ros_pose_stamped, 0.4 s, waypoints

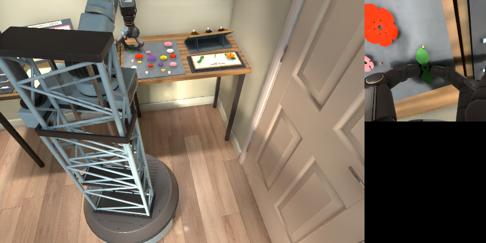R 750 86 814, 2 5 -100, 14 99 5, 19, tips 0 -22 158, 30 124 157, 0 20 160, -30 122 159. Camera -615 -398 1691, 65 7 -75, 11 -99 0
pose: {position: {x: 0.7497, y: 0.0865, z: 0.8141}, orientation: {x: 0.069, y: 0.997, z: 0.023, w: 0.006}}
gripper: {position: 0.0189}
thumb: {thumb_x: 0.0000, thumb_y: -0.0224, thumb_z: 0.1577}
index: {index_x: 0.0303, index_y: 0.1243, index_z: 0.1570}
middle: {middle_x: 0.0000, middle_y: 0.0197, middle_z: 0.1603}
ring: {ring_x: -0.0303, ring_y: 0.1224, ring_z: 0.1591}

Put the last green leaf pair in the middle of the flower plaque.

pose: {position: {x: 0.7499, y: 0.0865, z: 0.8119}, orientation: {x: 0.069, y: 0.997, z: 0.023, w: 0.006}}
thumb: {thumb_x: 0.0000, thumb_y: -0.0230, thumb_z: 0.1577}
index: {index_x: 0.0303, index_y: 0.1236, index_z: 0.1579}
middle: {middle_x: 0.0000, middle_y: 0.0198, middle_z: 0.1602}
ring: {ring_x: -0.0303, ring_y: 0.1253, ring_z: 0.1563}
